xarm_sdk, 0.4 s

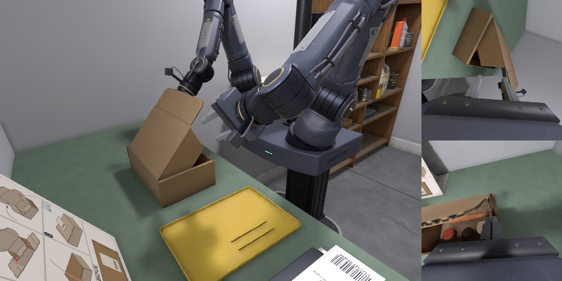R 494 -114 911, 74 0 -67, -7 -100 -7, 2. L 471 158 972, 15 -84 -52, 42 -42 80, 45. Base. Camera 768 624 1205, -47 -77 -43, -83 55 -6
right.set_servo_cartesian([494.2, -113.5, 911.3, -173.7, -47.7, -8.5])
right.set_gripper_position(15)
left.set_servo_cartesian([471.3, 157.7, 971.6, 122.8, 17.2, 20.6])
left.set_gripper_position(347)
base.move(0.0, 0.0, 0.0)

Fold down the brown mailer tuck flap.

right.set_servo_cartesian([494.9, -113.5, 910.7, -173.7, -47.7, -8.6])
right.set_gripper_position(0)
left.set_servo_cartesian([475.6, 161.1, 986.3, 111.0, 30.6, 15.0])
left.set_gripper_position(378)
base.move(0.0, -0.1, 0.0)
